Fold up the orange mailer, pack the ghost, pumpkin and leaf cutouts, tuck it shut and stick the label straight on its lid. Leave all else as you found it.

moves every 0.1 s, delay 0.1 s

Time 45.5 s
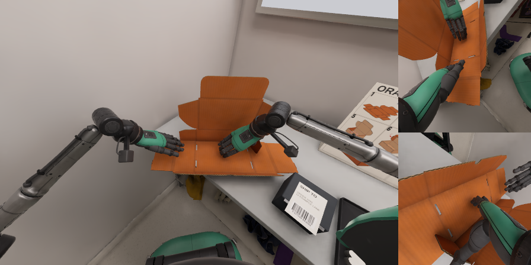C547 R548604330528585545413542474096t516464606i518630606m504630608r487631604l469625584e616554263 L459602315490599494416488447028t556396574i526359601m504347602r482356597l460376584e396575242 E491540

L497505540502487498500
R502512502501501494500i507499502 L505503538502489499500
Ri508500502 L505503528501492499500
L503502516
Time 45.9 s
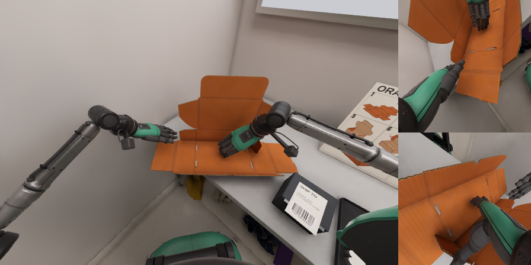C547 R548604330528585545413542474096t516464606i519630607m504630608r487631604l469625584e616554263 L457603329494600495426492433028t556396574i527359601m504347602r482356597l460376584e401576248 E491540

Ri508499502 Li500501500
Ri508499501 Li500497496
Ri508499501
Rt501501501i509499501
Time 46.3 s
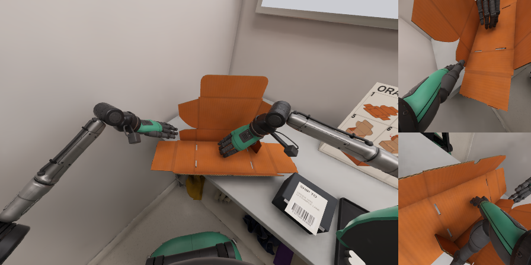C547 R548604330528585545413542474096t516464606i520630607m504630608r487631604l469625584e616554263 L457604331495600495427493432028t556396574i526360601m504347602r482356597l460376584e401576249 E491540

hold
L499500501i500501500
Li500497496
L499500502
Rt500501500i509500501
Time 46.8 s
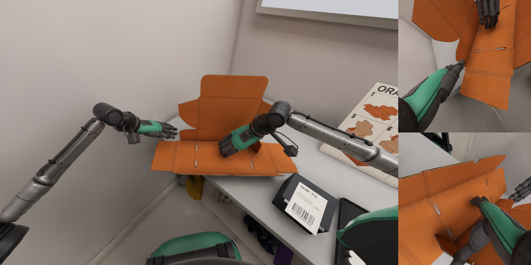C547 R548604330528585545413542475096t515464606i520630607m504630608r487631604l469625584e616554263 L457604331495600495427493432028t556396574i526360601m504347602r482356597l460376584e401576249 E491540

hold
hold
Li500501500
Rt502502501 L501501503i501497496
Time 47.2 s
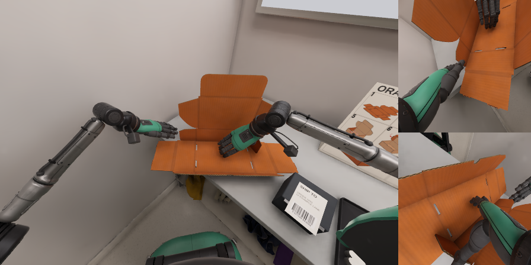C547 R548604330528585545413542475096t514463605i521630607m504630608r487631604l469625584e616554263 L457604331495600495427493432028t556396574i526360601m504347602r482356597l460376584e401576249 E491540

R503513500 L506502510i501497496
R503513500501501494500t502502502 L512502514500502500500
R504514500501501495500i509500501 L520501513500509500500
Rt503501502 L523501507500515500500
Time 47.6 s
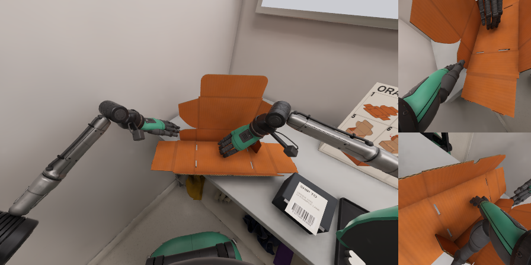C547 R548604330527585545412541475096t514464606i521630607m504630608r487631604l469625584e617553263 L462604335494600495424493436028t556396574i526360601m504347602r482356597l460376584e405576254 E491540

L519500501501518500500
R503513500500500494500 L511501496501518501500i501497495
Ri510499501 L505500493502518501500i501496495
Rt501502501 L503501491502519501500i501496494
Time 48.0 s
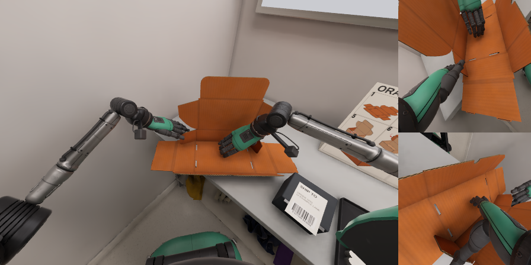C547 R548604330527586544412541475096t516463606i521630607m504630608r487631604l469625584e617553263 L467604334493600499410493457028t556396574i526359600m504347602r482356597l460376584e408575257 E491540

Rt500502501 L502501491503519501500i502496494
L505501489503517502500i504497494
L511501484506515504500i505497494
Rt500502502i510498502 L520502480508510506500i504497493
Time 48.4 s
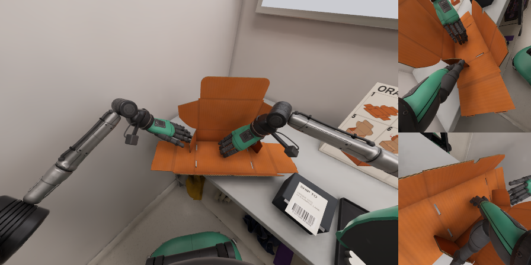C547 R548604330527586544412541475096t516463606i521630607m504630608r487631604l469625584e617553263 L469604329490599507403491479028t556396574i527358599m502348603r482356597l460376584e407575257 E491540

Rt499502502 L530503479510501505500i501500498
L536503483511493503500i499500500m502499498
L535503490511488500500i499500502m502498498
L529504498510487499500i499500501
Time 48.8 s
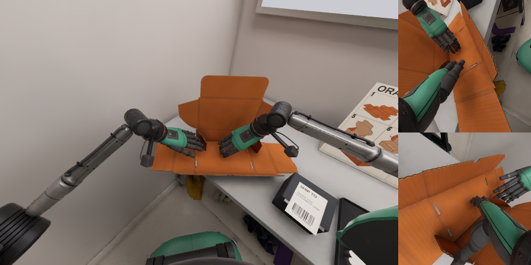C547 R548604330527585544412541475096t514464606i521630607m504630608r487631604l469625584e617553263 L482605323483596521405489471030t556396574i527356596m504347602r483357599l460376584e409579253 E491540

L521504504507489498500r500498499
Rt502502501 L513503506505492498500i500499498m500501501r500498498
Li500499498
L501498502499500499500i500498497l500501500
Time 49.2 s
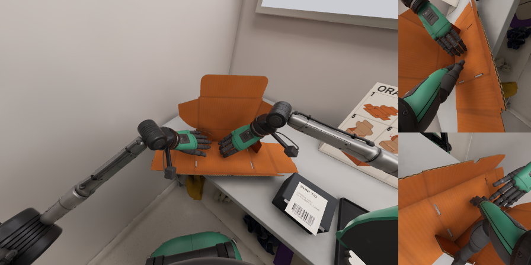C547 R548604330527585544412541475096t514463605i521630607m504630608r487631604l469625584e617553263 L488607324482595526409494459028t556396574i527358599m505347602r483356599l460376585e412582252 E491540

R503513500 L497489501493506498500r500501500
Rt503503502 L494480500488511496500r499498498
Ri510498502 L492476500486513496500l500498497
Rt504503502 L492474499486513495500r498496495
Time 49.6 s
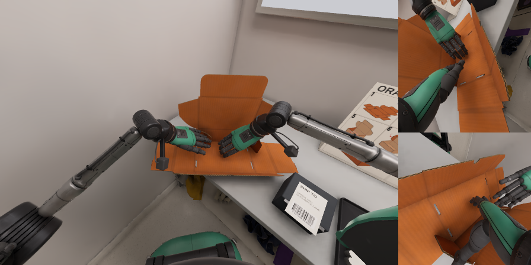C547 R548604330527585544412541475096t514463605i521630607m504630608r487631604l469625584e617553263 L486600323489598515404494472028t556396574i526359600m505347602r483357601l460379588e412579257 E491540

L495470499487512493500r499497496
L498469500491511490500r499497496l499498497
Rt502502502 L504469502497507486500
L509473507502503483500r500497496
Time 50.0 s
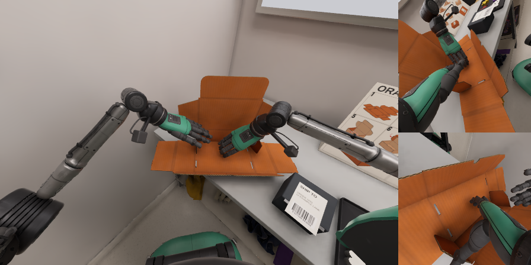C547 R548604330527585544412541475096t516464606i521630607m504630608r487631604l469625584e617553263 L486587322505600505401506487028t556396574i526359600m505347602r482356599l460379588e412575261 E491540

L513478518505499483500
Rt501501501 L513485531504497486500
Ri510498502 L510494542502496491500r500498498
Rt501501501 L506502546501496496500l500498498
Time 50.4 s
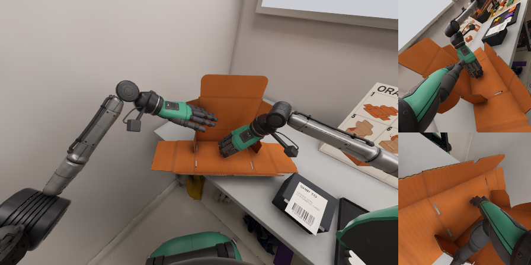C547 R548604330527585545412541475096t514463605i521630607m504630608r487631604l469625584e617554263 L492580333525596510405526485028t556396574i526359600m505347602r482356599l461379588e417576264 E491540

L504506540501496499500r500498497l499498497
L502507522501497497500r500498498l498498496
Rt505502502i509497503 L499512491499499491500r500500499l497498497
Rt506502502 L496518465498501485500r500501501l497498496
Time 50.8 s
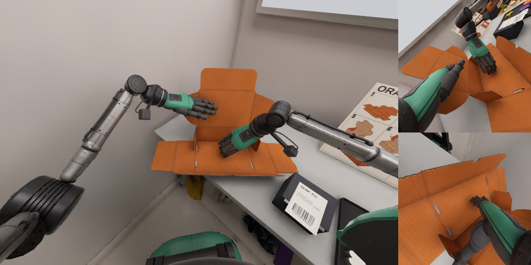C547 R548604330529585545413542476096t513463605i522631606m504630608r487631604l469625584e616554263 L493583341531595512407532482028t556396574i526359600m505347602r482354596l462378587e420576265 E491540

L494525453498501482500l497498496
L493530454499501482500l498499496
Ri509497502 L492537459501500484500l500500499
L489539461501499486500l500499499e497523439
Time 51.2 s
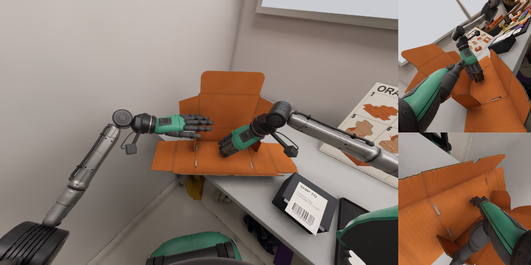C547 R548604330528585545412541476096t517463605i521630608m504630608r487631604l469625584e617553263 L490594322552584512417554483028t556396574i526359600m505347602r482355597l459378585e415589242 E491540

L485532458501500489500l501500500
Rt499502502 L481522454501501493500
L478514453500501496500
Rt498503502 L473511456499501499500
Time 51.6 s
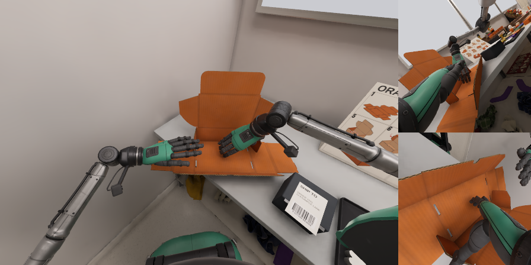C547 R548604330528585545412541476096t517463606i521630607m504630608r487631604l469625584e617553263 L483604304562577514424563484028t556396574i526359600m505347602r482355597l460378585e411592218 E491540

L465512465498502503500
L457513475498502506500
Rt499503502i509497502 L452514482498501507500
Rt499503502 L452516484497501509500
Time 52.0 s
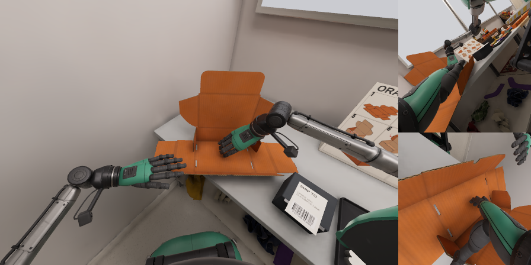C547 R548604330528585545412541476096t516463605i521630607m504630608r487631604l469625584e617553263 L466609292557581512421559485028t556396574i526359600m505347602r482355597l460378585e403586204 E491540

L458522484496502512500
Rt499503502 L470525486497502515500
Rt499503502 L489525489499502517500
L507520492503502518500
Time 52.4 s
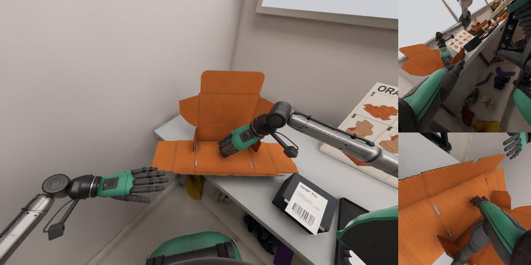C547 R548604330528585545412542476096t515463605i521630607m504630608r487631604l469625584e617553263 L453618285541591509411542485028t556396574i526359600m505347602r482355597l460378585e397580199 E491540

L524510496507500517500
L532502499510499515500
L530498500509498511500
L522498501507499507500
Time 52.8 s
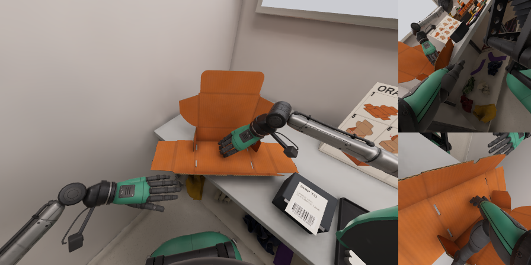C547 R548604330528585545412542476096t514463605i521630606m504630608r487631604l469625584e617553263 L463621284520596520403523488028t556396574i526359600m505347602r482355597l460378585e397579199 E491540

L511499502504499503500
hold
Ri509497503 L500501501500500500500
hold
L500498506499501501500
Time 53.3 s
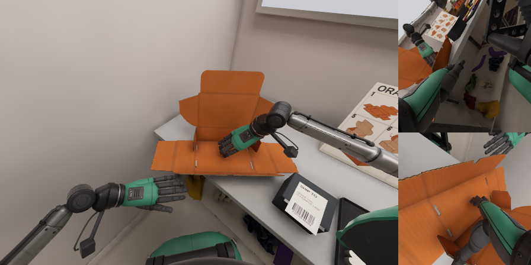C547 R548604330528585545412542476096t514463605i521630607m504630608r487631604l469625584e617553263 L466621284517596523403521488028t556396574i526359600m505347602r482355597l460378585e398580198 E491540

L500491520499503505500
R504514501500499496500 L499484534499504508500
Rt501503503 L498480541499505510500l500499500
R504515501499499496500 L499479542499505510500
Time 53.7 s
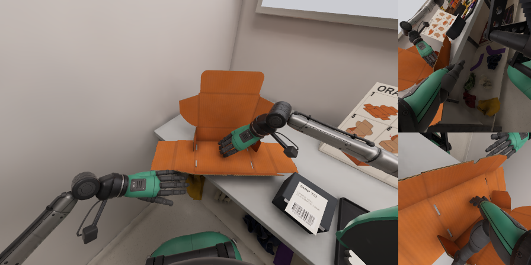C547 R548604330528585545412541476096t514463605i521630607m504630608r487631604l469625584e617553263 L465617293511597522401513492028t556396574i526359600m505347602r482355597l461378585e398583214 E491540

Ri509497503 L503478541499504512500l499500500
L509478540500504513500l498500499
L518478537500504513500l499500500
L527479531500504513500m499499498
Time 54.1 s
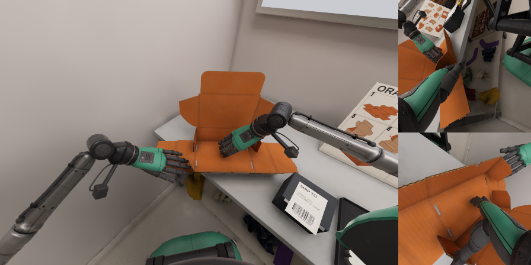C547 R548604330527585545412541476096t515463605i521630607m504630608r487631604l469625584e617553263 L467608309495598521400495499028t556396574i526359600m506348603r483355598l460377585e404584238 E491540

L536482521500503513500m498499498
L530488510501500508500m498498497l501500500
Rt499503502 L497498499501496497500l500499499
Ri509496503 L463507492500493487500i500497497e474506457
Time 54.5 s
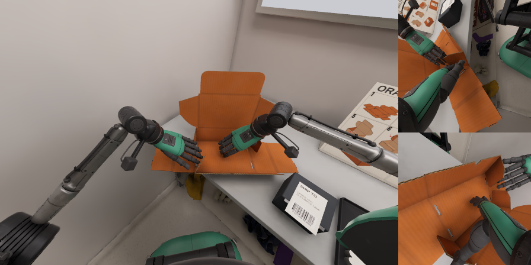C547 R548604330527585545412541476096t516463605i521631607m504630608r487631604l469625584e617553263 L477601315482596521402482501028t556396574i526359601m504347602r482355597l460377585e410583250 E491540

L451512487498491483500i501497496m500500501l500501500
Rt499504503 L457513483497491483500m501500500l500500499
Ri510496503 L471513480495491484500l500501500
Rt499504503 L481513478493491484500l500500501
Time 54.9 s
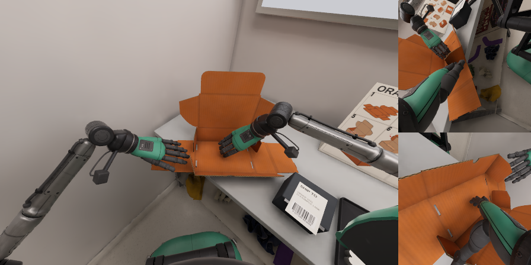C547 R548604330527585545412541476096t515463605i521630607m504630608r487631604l469625584e617553263 L461605308503598518401505489029t556396574i527356597m504347602r482355597l460377584e400584228 E491540

L485514477492491484500
R503514502 L487515476492490485500
L493518474495490485500l500500499e506501451
L500521471498489485500l500499498e514502445
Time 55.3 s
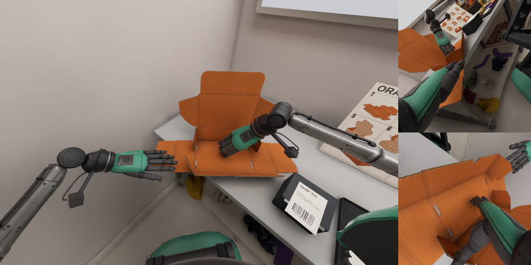C547 R548604330527585545412541476096t515463605i521630607m504630608r487631604l469625584e617553263 L456611298523597510407525474029t556396574i527356596m505347602r482355597l460377585e399583208 E491540

L505524469502488486500e522501440
Rt499504503 L508524471504488487500l500499499
L507521476504490490500l500499498
L505515484502493494500
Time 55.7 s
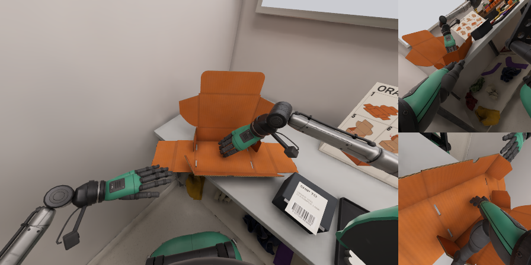C547 R548604330528585545412541476096t515463605i521630607m504630608r487631604l469625584e617553263 L458620285540589519419545461029t556396574i527356596m505347601r482355597l460378586e409583186 E491540

L503508493501497497500
hold
hold
hold
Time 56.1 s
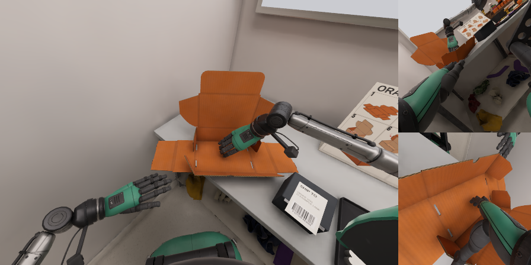C547 R548604330528585545412541476096t515463605i521630607m504630608r487631604l469625584e617553263 L459622282543587523423549459029t556396574i527356596m505347601r482355597l461379588e411583182 E491540

Ri510495503
hold
L502501502
hold
hold
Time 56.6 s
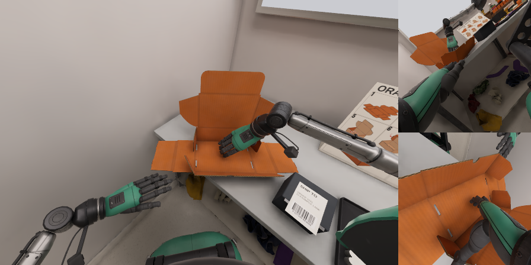C547 R548604330528585545412541476096t515463605i521630606m504630608r487631604l469625584e617553263 L459623282543587523423548459029t556396574i527356596m505347601r482355597l461379588e411583182 E491540

hold
L505515502501498497500
R504515502499499497500 L511530503503495494500
L514536506504494493500
Rt499505504i510496504 L514531512504494494500
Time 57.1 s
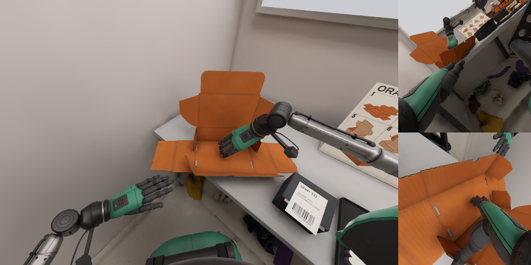C547 R548604330527585545412541477096t515463605i521630606m504630608r487631604l469625584e617553263 L462630283547584527427554457029t556396574i527356596m505347601r482355597l461379588e418586181 E491540

R504515502 L513519523502496496500l499498497
R504515502498498497500 L512506532501498499500
Ri510495504 L508491533503497502500
L504481527506496505500
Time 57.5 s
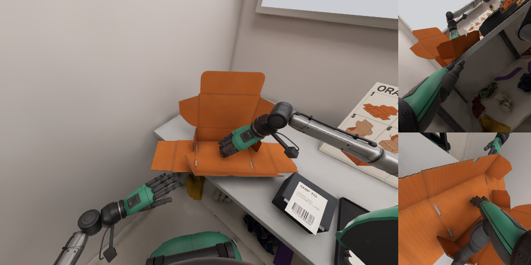C547 R548604330527585545411540477096t515463605i521631607m504630608r487631604l469625584e617553263 L467636292549581532432559456029t556396574i527356596m505347601r482355597l461379588e423592189 E491540

L501473523508498508500
Ri510494504 L500470523508502509500m499500500
L501470525504507508500m499498498
L504472526498512506500i499500500
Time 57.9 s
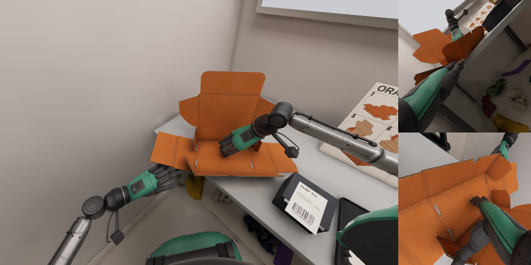C547 R548604330527585545411540477096t515463605i521630607m504630608r487631604l469625584e617553263 L467625302540582541426555462028t556396574i528357597m505349604r482355597l460379588e419593195 E491540

Rt500505504 L506476523493514505500m499497497
L508479519489514504500m498497497
L510481515488513504500m498496496
Rt499505504 L512483514489513505500m499495495
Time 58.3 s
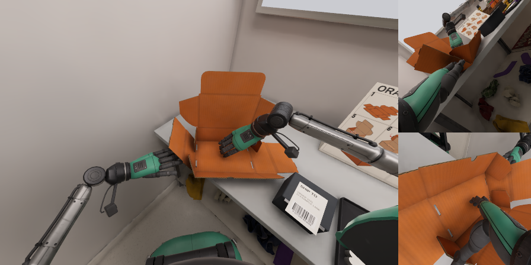C547 R548604330527585545411540477096t515463605i521630607m504630608r487631604l469625584e617553263 L470615310540588524416546472028t556396574i527357597m504349605r482355597l460379588e412593216 E491540

Ri509494504 L511487511491511505500
L509491508493508504500m500496496
L505496505496504502500
L500499502498501501500m501497496
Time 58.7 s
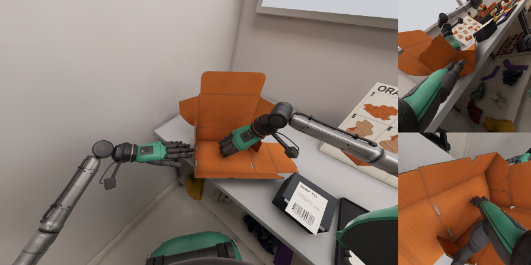C547 R548604330527585545412540477096t515463605i521630607m504630608r487631604l469625584e617553263 L473610312537593509410538479029t556396574i527357597m504347603r482355597l460379588e411591229 E491540

L486501494499498505500
L471502486498497508500m501498496
L463501479498496507500m501497496
L462498476498495504500m501498497
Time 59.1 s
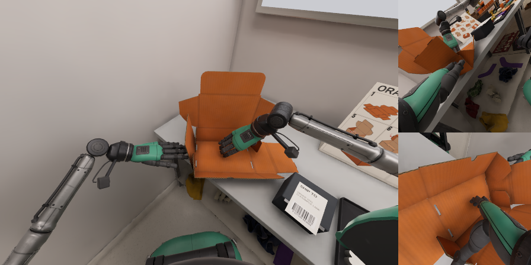C547 R548604330527585545411540477096t515463605i521630606m504630608r487631604l469625584e617553263 L465610308530595508408531476029t556396574i527357597m503346602r482355597l460379588e404588222 E491540

Rt499506504 L464495473499494501500m501497495e484488458
Ri509493505 L466494473500494499500m501499498
L473495477500495499500m500499498
L480497484500496499500m500499498
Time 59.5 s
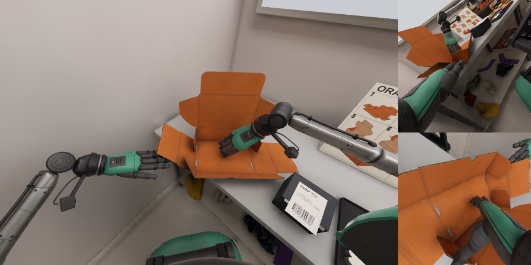C547 R548604330527585545411540477096t515463605i521630607m504630608r487631604l469625584e617553263 L450608297529595510410530468029t556396574i527357597m505346602r482355597l460379588e399583205 E491540

L489499493m500499498
Lm500499498
Rt498506504 Lm500499498
Rt498506505 Lm500498497
